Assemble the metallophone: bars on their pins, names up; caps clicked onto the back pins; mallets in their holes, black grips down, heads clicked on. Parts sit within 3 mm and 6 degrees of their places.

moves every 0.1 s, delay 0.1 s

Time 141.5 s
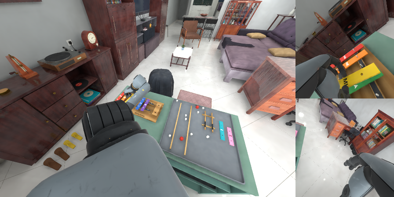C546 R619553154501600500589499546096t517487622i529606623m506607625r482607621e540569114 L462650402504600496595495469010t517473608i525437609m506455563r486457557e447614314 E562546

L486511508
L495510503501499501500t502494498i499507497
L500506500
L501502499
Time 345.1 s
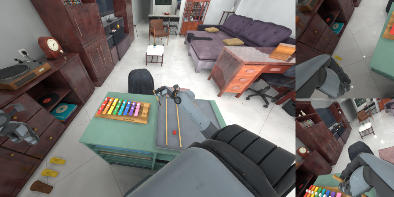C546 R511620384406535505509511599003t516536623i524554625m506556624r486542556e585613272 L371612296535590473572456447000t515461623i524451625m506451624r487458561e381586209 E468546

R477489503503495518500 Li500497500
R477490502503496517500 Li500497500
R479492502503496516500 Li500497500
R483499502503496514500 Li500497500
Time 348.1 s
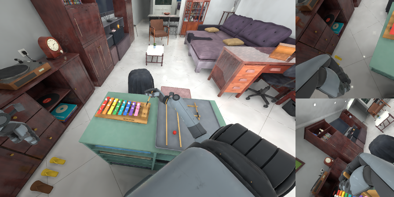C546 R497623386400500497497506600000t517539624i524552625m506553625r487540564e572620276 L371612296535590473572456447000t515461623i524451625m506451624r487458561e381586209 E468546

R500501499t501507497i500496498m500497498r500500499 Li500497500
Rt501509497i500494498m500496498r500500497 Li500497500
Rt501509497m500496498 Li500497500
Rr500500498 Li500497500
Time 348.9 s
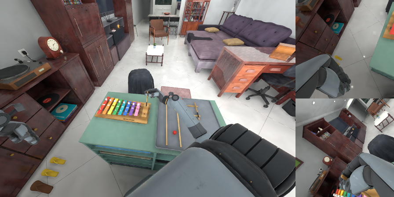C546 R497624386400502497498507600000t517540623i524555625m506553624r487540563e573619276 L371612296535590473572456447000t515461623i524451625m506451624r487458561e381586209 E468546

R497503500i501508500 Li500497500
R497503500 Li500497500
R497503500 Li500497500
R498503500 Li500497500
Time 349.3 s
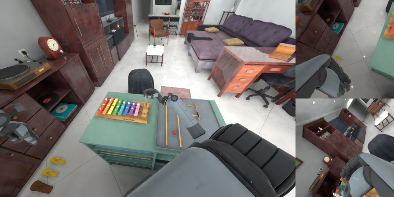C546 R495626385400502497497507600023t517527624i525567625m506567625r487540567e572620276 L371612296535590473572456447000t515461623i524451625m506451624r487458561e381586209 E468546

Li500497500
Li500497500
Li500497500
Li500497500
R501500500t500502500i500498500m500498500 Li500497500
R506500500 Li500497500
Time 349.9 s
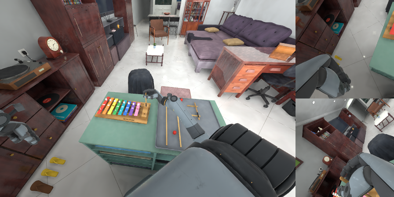C546 R495627385400502497497507600024t517527624i525567625m506567625r487540567e571620277 L371612296535590473572456447000t515461623i524451625m506451624r487458561e381586209 E468546

R513500500 Li500497500
R521500500 Li500497500
R528500501499501499500 Li500497500
R534503500495505495500 Li500497500
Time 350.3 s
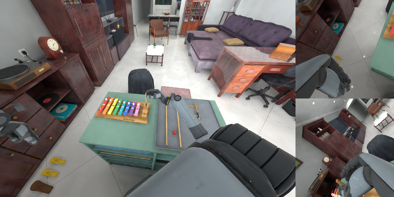C546 R504627386400503498498508600020t517528624i525565625m506565625r487540567e574619275 L371612296535590473572456447000t515461623i524451625m506451624r487458561e381586209 E468546

R539505499491509491500 Li500497500
R542508497487513487500 Li500497500
R543508496485516485500e526484479 Li500497500
R543508496484518484500e506497476 Li500497500
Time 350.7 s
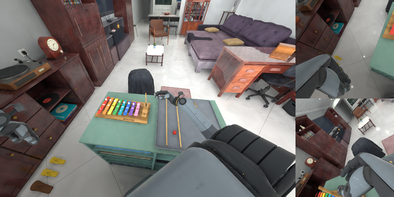C546 R521630385403522514519524595020t517529624i525565625m506565625r487540567e587611267 L371612296535590473572456447000t515461623i524451625m506451624r487458561e381586209 E468546

R545509497482519483500e494505479 Li500497500
R547510497482520482500 Li500497500
R549511498482520482500 Li500497500
R548511498481520482500 Li500497500
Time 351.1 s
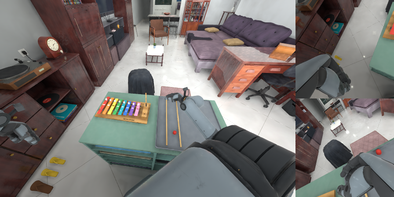C546 R540635384417547529548537579020t517529624i525565625m506565625r487540567e586613261 L371612296535590473572456447000t515461623i524451625m506451624r487458561e381586209 E468546

R547511499481520482500 Li500497500
R547511499481519482500 Li500497500
R546512499481519482500 Li500497500
R546512499481519481500e508491528 Li500497500
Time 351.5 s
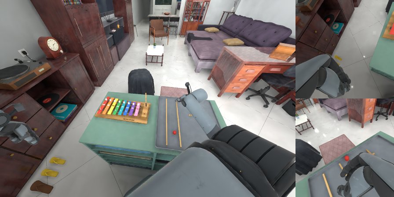C546 R561640383442575533578539550020t517529624i525565625m506565625r487540567e587612265 L371612296535590473572456447000t515461623i524451625m506451624r487458561e381586209 E468546

R546512500481519481500 Li500497500
R547512500481519482500 Li500497500
R546513500480519482500 Li500497500
R543513500481519482500 Li500497500
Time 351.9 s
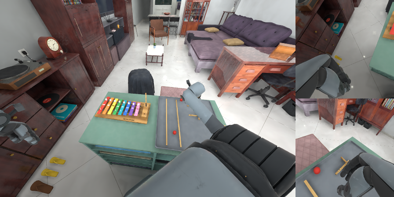C546 R583646383473594522596524515020t517529624i525565625m506565625r487540567e589609278 L371612296535590473572456447000t515461623i524451625m506451624r487458561e381586209 E468546

R539513501483517483500 Li500497500
R531516500486513487500e495491529 Li500497500
R521518500490509492500 Li500497500
R511517499495505495500 Li500497500
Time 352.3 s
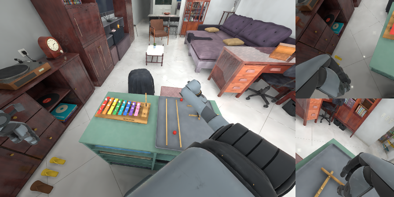C546 R600653382498600502599502487020t517529624i525565625m506565625r487540567e587604294 L371612296535590473572456447000t515461623i524451625m506451624r487458561e381586209 E468546

R504513500 Li500497500
R500507500 Li500497500
Li500497500
R500500499 Li500497500
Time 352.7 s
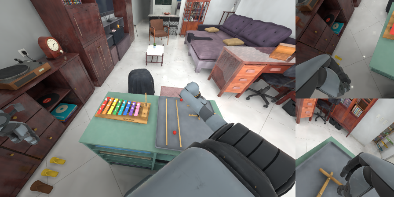C546 R601657382500600500599500486020t517529624i525565625m506565625r487540567e586605295 L371612296535590473572456447000t515461623i524451625m506451624r487458561e381586209 E468546

Li500497500
R500500500 Li500497500
R502504501499500500500 Li500497500
R504508503 Li500497500
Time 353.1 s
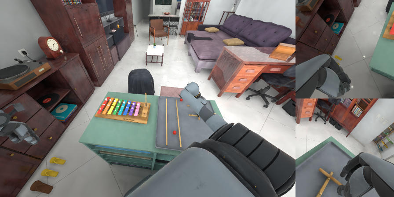C546 R602657382500600500599500486020t517529624i525565625m506565625r487540567e586605295 L371612296535590473572456447000t515461623i524451625m506451624r487458561e381586209 E468546

R504512503 Li500497500
R502515501 Li500497500
R500513500 Li500497500
R500509500 Li500497500
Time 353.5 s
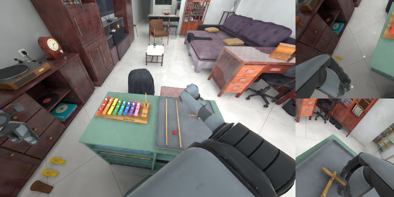C546 R603663383500600499599500486020t517529624i525565625m506565625r487540567e584605296 L371612296535590473572456447000t515461623i524451625m506451624r487458561e381586209 E468546

R500506500 Li500497500
R500505499 Li500497500
R500505499 Li500497500
Rt500499500 Li500497500
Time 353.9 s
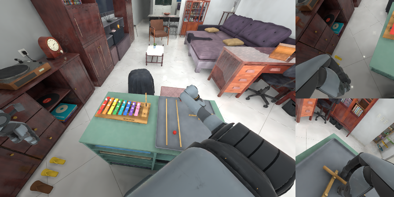C546 R603664384500600500599500486020t517528624i525565625m506565625r487540567e584606297 L371612296535590473572456447000t515461623i524451625m506451624r487458561e381586210 E468546

Li500497500
Li500497500
Rt500501500i500498500m500498500 Li500497500
R500502499t500505500i499495500m500494500 Li500497500
R500499499i499494500 Li500497500
R500498500t500505500i499493500m500494500 Li500497500
Rt500505500i499493500m500494500 Li500497500
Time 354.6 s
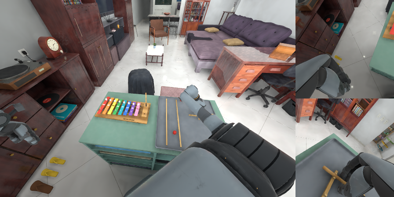C546 R603664383500600500599500486011t517533624i525561625m506560625r487540567e584606296 L371612296535590473572456447000t515461623i524451625m506451624r487458561e381586209 E468546

Rt500505500i499493500m500494500 Li500497500
Rt500503500i499493499 Li500497500
Rt501504498i500497498m500498498r500500499 Li500497500
Rt501508497i500496498m500496497r500500497 Li500497500
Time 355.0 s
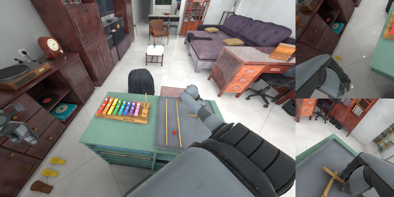C546 R603664383500600500599500486005t516534624i524555626m506556626r487540567e584605296 L371612296535590473572456447000t515461623i524451625m506451624r487458561e381586209 E468546

Rt501510496i500496498m500496497 Li500497500
Rt501510497m500495498r500500497 Li500497500
Ri500495498r500500497 Li500497500
Rr500500497 Li500497500
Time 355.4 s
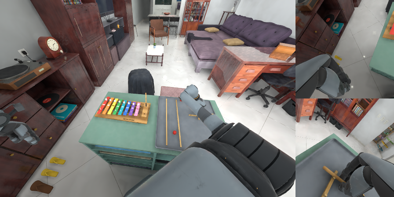C546 R603664383500600500599500486003t516536623i524555625m506556625r487540564e584606296 L371612296535590473572456447000t515461623i524451625m506451624r487458561e381586209 E468546

R500497500 Li500497500
R500493500r500500497 Li500497500
R500490500 Li500497500
R500488499 Li500497500
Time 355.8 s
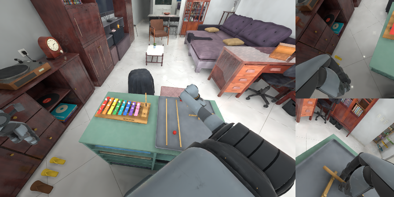C546 R603662383500600500599500486003t516535623i524555625m506556625r487541560e584605296 L371612296535590473572456447000t515461623i524451625m506451624r487458561e381586209 E468546

R500489500r500501498 Li500497500
R500491500 Li500497500
R500494500 Li500497500
Rr500501499 Li500497500
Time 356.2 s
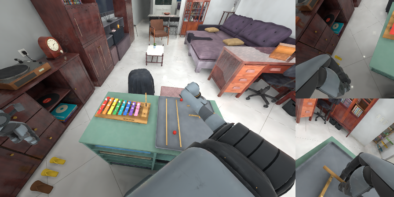C546 R603658383500600500599500486003t516535623i524555625m506555625r487541557e585605296 L371612296535590473572456447000t515461623i524451625m506451624r487458561e381586209 E468546

Li500497500
Li500497500
Li500497500
R500494500 Li500497500
R500487500 Li500497500
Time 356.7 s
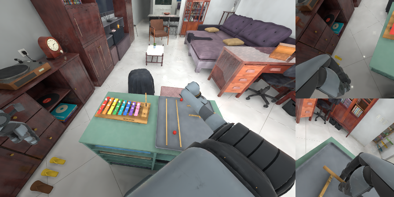C546 R603657383500600499599500486003t516535623i524555625m506555625r486542557e585605296 L371612296535590473572456447000t515461623i524451625m506451624r487458561e381586209 E468546

R496479499501499501500e508495497 Li500497500
R491473498503497503500 Li500497500
R483473496507494506500 Li500497500
R475479494509491508500 Li500497500
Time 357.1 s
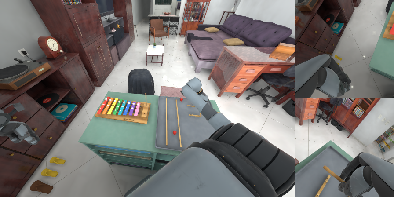C546 R600647383497600503599503489003t516535623i524555625m506555625r486542557e588603294 L371612296535590473572456447000t515461623i524451625m506451624r487458561e381586209 E468546

R470485493511490509500 Li500497500
R469490493512489509500 Li500497500
R469493493512489509500 Li500497500
R469493493511489510500e502506473 Li500497500
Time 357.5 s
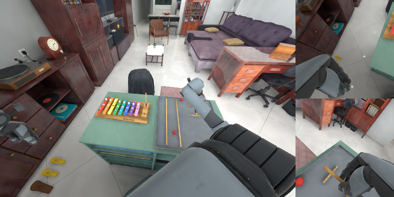C546 R586641380483597519598516507003t516535623i524555625m506555625r486542557e590606283 L371612296535590473572456447000t515461623i524451625m506451624r487458561e381586209 E468546

R468493493511489510500e501504474 Li500497500
R468493493512489510500e499505474 Li500497500
R468494494512488510500 Li500497500
R469494494512488510500 Li500497500
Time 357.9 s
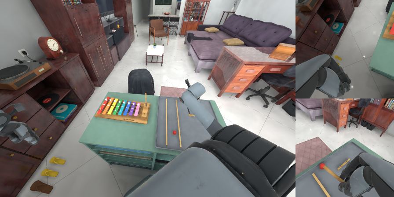C546 R571638378465588531592527528003t516535623i524555625m506555625r486542557e590609272 L371613296535590473572456447000t515461623i524451625m506451624r487458561e381586209 E468546

R469493494512489510500 Li500497500
R469494494512489510500 Li500497500
R468494494512489509500e496502477 Li500497500
R468494494512489509500e497501479 Li500497500
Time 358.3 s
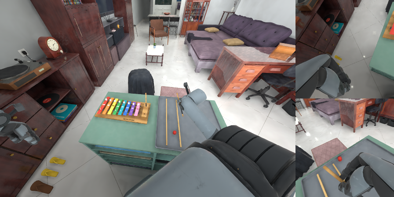C546 R557635376447576538581532548003t516535623i524555625m506555625r486542557e587612261 L371612296535590473572456447000t515461623i524451625m506451624r487458561e381586209 E468546

R468495494512489510500 Li500497500
R469495494512488510500 Li500497500
R468494494512488510500 Li500497500
R468494495512489510500 Li500497500
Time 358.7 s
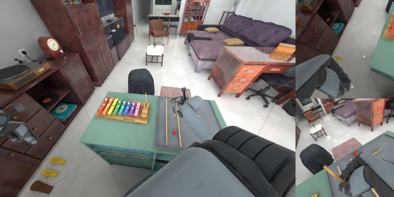C546 R540631373429558539564532570003t516535623i524555625m506555625r486542557e584612251 L371612296535590473572456447000t515461623i524451625m506451624r487458561e381586209 E468546

R469495495511489510500 Li500497500
R469495495511489510500 Li500497500
R468494495512489510500 Li500497500
R468494496512489510500e504497501 Li500497500
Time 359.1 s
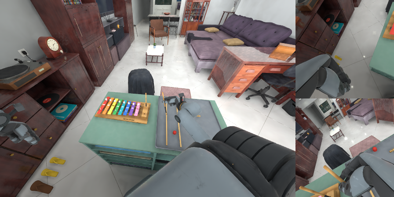C546 R525628371415540535547526584003t516535623i524555625m506555625r486542557e582613247 L371612296535590473572456447000t515461623i524451625m506451624r487458561e381586209 E468546

R468495496512488509500 Li500497500
R468495495512488509500 Li500497500
R467495496512489510500 Li500497500
R466494496512489510500 Li500497500
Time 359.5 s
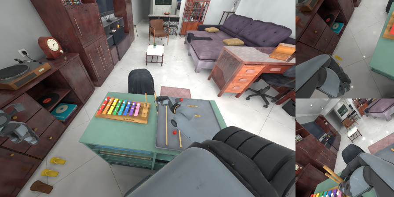C546 R512626369407524526530516594003t516535623i524555625m506555625r486542557e585612249 L371612296535590473572456447000t515461623i524451625m506451624r487458561e381586209 E468546

R468494496511489509500 Li500497500
R470496496511489508500 Li500497500
R475502497509491507500 Li500497500
R481509498507493506500 Li500497500
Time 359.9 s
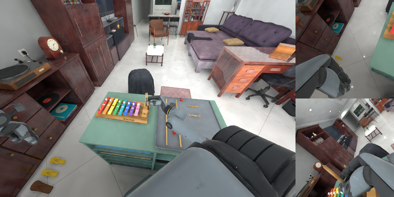C546 R498623367401508513513502599003t516535623i524555625m506555625r486542557e589610259 L371612296535590473572456447000t515461623i524451625m506451624r487458561e381586209 E468546

R488512498504496504500 Li500497500
R495512499 Li500497500
R499508499 Li500497500
Li500497500
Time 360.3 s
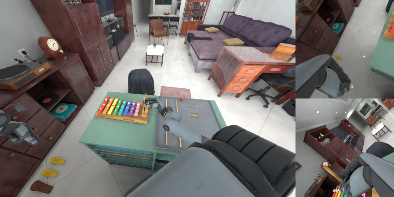C546 R494628366400503508508498600003t516535623i524555625m506555625r486542557e590610267 L371612296535590473572456447000t515461623i524451625m506451624r487458561e381586209 E468546

Li500497500
Li500497500
Li500497500
R500502500 Li500497500
R500504500 Li500497500
R500506499 Li500497500
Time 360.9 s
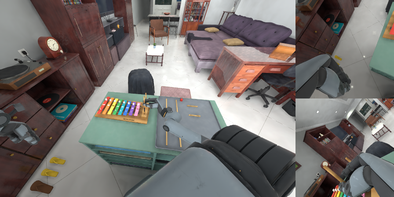C546 R494629366400503509508498600003t516535623i524555625m506555625r486542557e590610267 L371612296535590473572456447000t515461623i524451625m506451624r487458561e381586209 E468546

R500505499 Li500497500
R500503500 Li500497500
Li500497500
Li500497500
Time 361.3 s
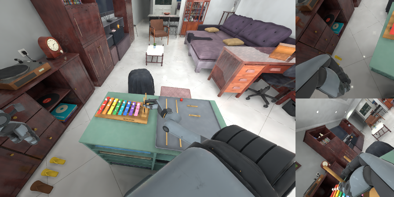C546 R494631366400503508508498600003t516535623i524555625m506555625r486542557e590610267 L371612296535590473572456447000t515461623i524451625m506451624r487458561e381586209 E468546

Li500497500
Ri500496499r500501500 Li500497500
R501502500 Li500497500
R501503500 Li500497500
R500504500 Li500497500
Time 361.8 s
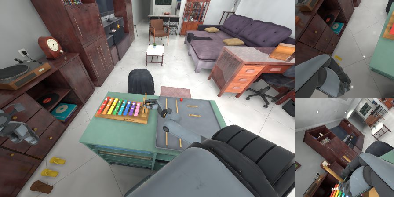C546 R494631366400504509508498600003t516536623i524556625m506555625r486543557e590610268 L371612296535590473572456447000t515461623i524451625m506451624r487458561e381586209 E468546

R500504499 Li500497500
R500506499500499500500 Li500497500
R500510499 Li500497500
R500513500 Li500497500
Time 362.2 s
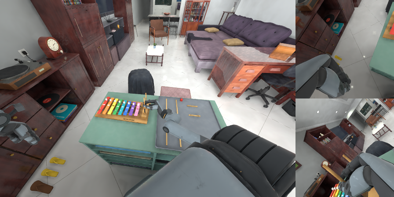C546 R494633366400503508508498600000t517539622i524554624m506553624r486543557e590609269 L371612296535590473572456447000t515461623i524451625m506451624r487458561e381586210 E468546

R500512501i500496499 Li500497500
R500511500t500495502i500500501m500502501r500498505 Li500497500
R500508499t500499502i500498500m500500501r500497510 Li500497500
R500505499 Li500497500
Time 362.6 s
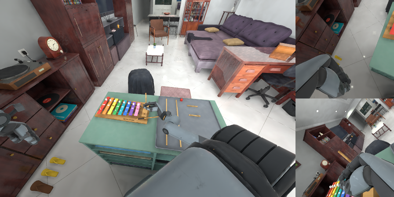C546 R494639366400503508508498600000t517539623i524553625m506552624r487541562e589610270 L371612296535590473572456447000t515461623i524451625m506451624r487458561e381586209 E468546

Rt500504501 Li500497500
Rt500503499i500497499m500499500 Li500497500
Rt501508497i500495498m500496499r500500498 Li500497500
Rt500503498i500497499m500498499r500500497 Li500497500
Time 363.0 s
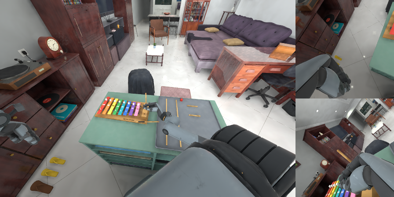C546 R494639366400503508508498600000t517541624i524552625m506551624r487540566e589610270 L371612296535590473572456447000t515461623i524451625m506451624r487458561e381586209 E468546

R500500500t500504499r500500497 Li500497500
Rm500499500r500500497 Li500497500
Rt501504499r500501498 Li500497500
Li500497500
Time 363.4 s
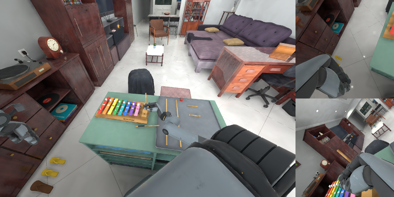C546 R494639366400503508508498600000t516541624i524552625m506551624r487540562e589610271 L371612296535590473572456447000t515461623i524451625m506451624r487458561e381586209 E468546

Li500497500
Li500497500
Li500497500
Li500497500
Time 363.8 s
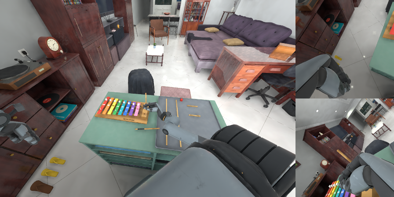C546 R494639366400503508508498600000t517541624i524552625m506550624r487541562e589610271 L371612296535590473572456447000t515461623i524451625m506451624r487458561e381586209 E468546

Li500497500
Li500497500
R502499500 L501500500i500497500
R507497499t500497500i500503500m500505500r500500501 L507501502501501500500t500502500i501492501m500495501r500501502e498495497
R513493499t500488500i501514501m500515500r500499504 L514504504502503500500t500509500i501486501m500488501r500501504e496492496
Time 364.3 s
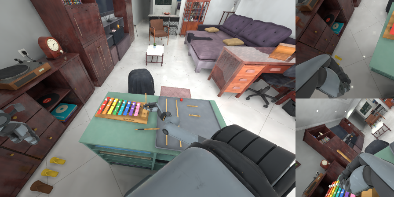C546 R495639366400503508508498600000t517541624i524552625m506550624r487541562e590609270 L371613296535590473572456446000t515461623i524450625m506451624r487458561e381585209 E468546

R519486500499501500500t500482500i501516501m500520500r500499505 L522505506502505501500t500513501i502482501m500485501r500501505e499498498
R523481502497503498500i501515500 L530507509503506501500i501485500m500489500e503506502
R528487509490510492500 L538510512504507500500t501505500i501493499e505510504
R534497517483517487500 L544512513505509500500i500499499
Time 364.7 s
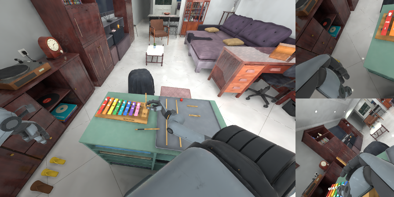C546 R503633366401507511512502599029t517524624i526569625m506570624r487540567e593606263 L382616300532591474568459439023t515473624i525432626m506436625r487460566e381587209 E468546

R538503519480520485500 L546512514505510501500
R539506520478521484500e456527477 L548513515506510501500i500501500
R540508522478521484500e463522498 L549513516506510500500t500499500
R540508523478521484500e472517515 L550513516505510500500i500501500
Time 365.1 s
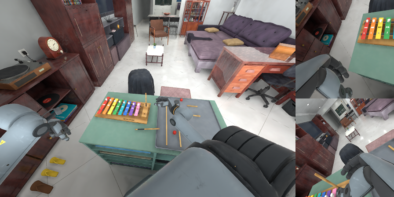C546 R519635374410531531539523589032t517522623i526571625m506571624r487540567e580615252 L400620305528593476560464428023t516473623i525433625m506435624r487460566e384591213 E468546

R538507523478522484500e481513529 L550513516505510501500i500501500
R537506524478522483500 L549513516506510501500
R536506525478521483500 L549513515506510500500
R536506525479521484500 L549513515505510500500
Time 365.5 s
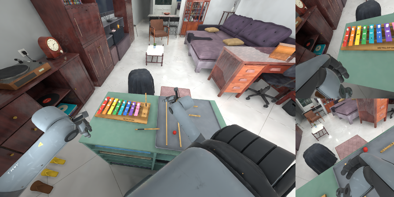C546 R537639384433562541571535561032t517522623i526571625m506571624r487540567e572621262 L422626312523595480548471417022t516472623i525434625m506435624r487460566e388597219 E468546

R536507526479521483500 L549514515505510501500
R536507527478521483500e492487563 L549514515506510501500
R536507527478521483500 L549513515506510500500
R536506527478521483500 L548513515505510500500
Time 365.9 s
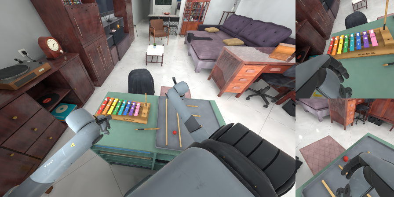C546 R554643394463587533592530523032t517522623i526571625m506571624r487540567e568619287 L443632319519597484535478409022t516472623i525434625m506435624r487460566e395602228 E468546

R534506526480519484500 L548513515505510500500
R531507524482517485500 L547513514506509500500e518505521
R526512519485514488500 L547512514506509501500
R520515514490511491500 L548513514506510501500
